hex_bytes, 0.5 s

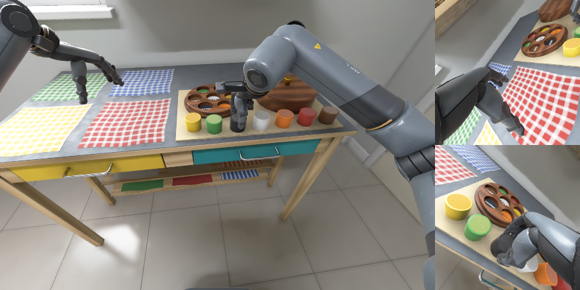R 65 324 440, 0 100 -1, -12 1 99, 43, tips 17 16 124, 26 76 125, 6 74 125, -13 41 62. L -332 246 470, 0 100 0, -42 0 -91, 96, tips 17 13 122, 29 -106 123, 6 -107 125, -18 -107 121. Base. Head 0 45. Camera 1151, 0 71 71, 100 0 0

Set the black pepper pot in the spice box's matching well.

8017FF763800800800B658008008008008008008008008007FF8017D8800800800800800800000800800800800800800800800800800800800800800800800800
